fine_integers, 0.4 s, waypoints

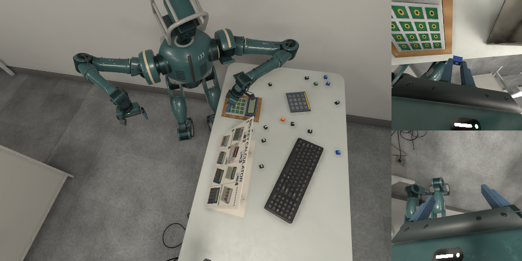R 277 -365 186, 0 0 -100, 0 -100 0, 110. L 309 150 99, 3 -37 -93, 76 -59 26, 19. Base. Camera 942 -76 1134, -47 1 -88, 24 96 -12
27717,-36458,18639,31407,-14,-3,11000,30907,14964,9934,25210,11784,-1804,1925,0,0,0

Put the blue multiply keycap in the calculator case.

27708,-36478,18625,31420,-13,28,11000,30895,14935,9942,25227,11787,-1800,1613,-228,-167,974
